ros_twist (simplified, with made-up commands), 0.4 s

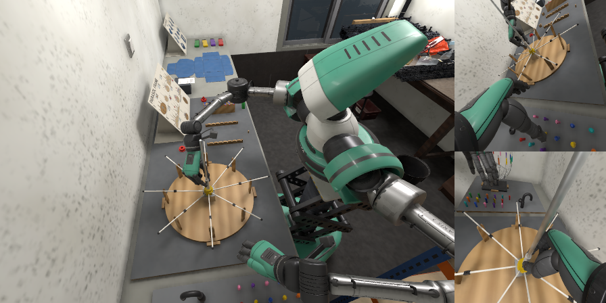R 523 21 136, -36 15 -92, 51 86 -6, 4, tips 15 32 125, 16 56 126, 7 45 64, -10 42 57, -22 41 52. L 379 349 177, 0 1 -100, -57 82 1, 96, tips 15 12 123, 21 -106 124, 4 -106 125, -12 -107 122, -28 -104 102. Base. Camera 494 516 826, -8 -68 -73, -99 14 -2

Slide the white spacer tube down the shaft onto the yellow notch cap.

right_twist: {linear: {x: -0.001, y: 0.000, z: -0.002}, angular: {x: 0.00, y: 0.00, z: 0.00}}
right_gripper: {position: 0.007}
right_thumb: {thumb_x: -0.002, thumb_y: -0.021, thumb_z: 0.005}
right_index: {index_x: -0.002, index_y: 0.019, index_z: 0.004}
right_middle: {middle_x: 0.000, middle_y: 0.000, middle_z: 0.000}
right_ring: {ring_x: 0.000, ring_y: 0.000, ring_z: 0.000}
right_little: {little_x: 0.000, little_y: 0.000, little_z: 0.000}
left_twist: {linear: {x: 0.000, y: 0.000, z: 0.000}, angular: {x: 0.00, y: 0.00, z: 0.00}}
left_gripper: {position: 0.096}
left_thumb: {thumb_x: 0.000, thumb_y: 0.000, thumb_z: 0.000}
left_index: {index_x: 0.000, index_y: 0.000, index_z: 0.000}
left_middle: {middle_x: 0.000, middle_y: 0.000, middle_z: 0.000}
left_ring: {ring_x: 0.000, ring_y: 0.000, ring_z: 0.000}
left_little: {little_x: 0.000, little_y: 0.000, little_z: 0.000}
cmd_vel: {linear: {x: 0.000, y: 0.000}, angular: {z: 0.000}}
